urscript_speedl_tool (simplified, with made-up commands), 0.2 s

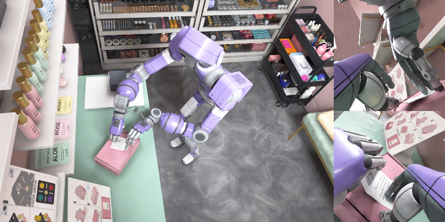R -162 1274 629, 0 100 -1, -27 -1 -96, 29, tips 15 25 124, 21 69 125, 4 70 125, -12 70 122. L -104 1251 588, -50 47 -72, 26 88 40, 20, tips 16 -28 125, 21 -63 126, 4 -63 126, -12 -62 122. Base. Camera 2180, 7 84 54, 100 -8 0

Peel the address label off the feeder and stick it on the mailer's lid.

right: speedl(in_tool([0.000, 0.000, 0.000, 0.00, 0.00, 0.00]), a=5)
right: rq_move(168)
right: set_thumb([0.000, 0.000, 0.000])
right: set_index([0.000, 0.000, 0.000])
right: set_middle([0.000, 0.000, 0.000])
right: set_ring([0.000, 0.000, 0.000])
left: speedl(in_tool([-0.002, -0.003, 0.006, 0.00, 0.00, 0.00]), a=5)
left: rq_move(201)
left: set_thumb([0.000, 0.000, 0.000])
left: set_index([0.000, 0.000, 0.000])
left: set_middle([0.000, 0.000, 0.000])
left: set_ring([0.000, -0.006, 0.000])
set_base([0.000, 0.000, 0.00])
